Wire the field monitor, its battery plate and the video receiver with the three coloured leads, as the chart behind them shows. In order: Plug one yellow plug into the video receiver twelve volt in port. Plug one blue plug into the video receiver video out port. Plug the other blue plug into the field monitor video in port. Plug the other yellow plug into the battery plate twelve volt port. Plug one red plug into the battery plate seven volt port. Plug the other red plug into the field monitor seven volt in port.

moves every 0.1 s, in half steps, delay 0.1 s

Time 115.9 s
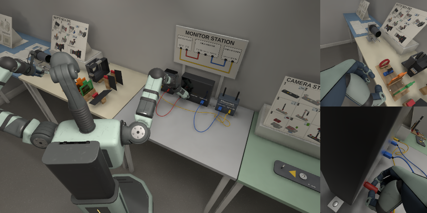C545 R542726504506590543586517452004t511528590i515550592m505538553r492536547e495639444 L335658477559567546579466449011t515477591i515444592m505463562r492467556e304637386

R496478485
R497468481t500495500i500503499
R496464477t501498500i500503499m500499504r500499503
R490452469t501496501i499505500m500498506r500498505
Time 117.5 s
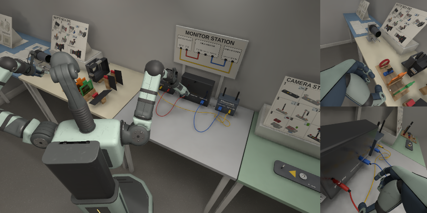C545 R535704488506590543586517453040t513503598i512575598m505536562r492534555e493618427 L335658477559567546579466449011t515477591i515444592m505463562r492467556e304637386

hold
hold
hold
hold
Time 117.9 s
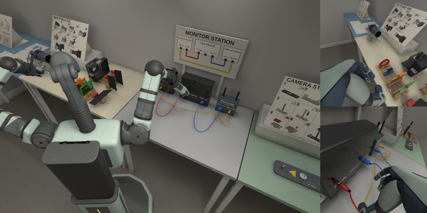C545 R535704488506590543586517453040t513503598i512575598m505536562r492534555e493618427 L335658477559567546579466449011t515477591i515444592m505463562r492467556e304637386

done
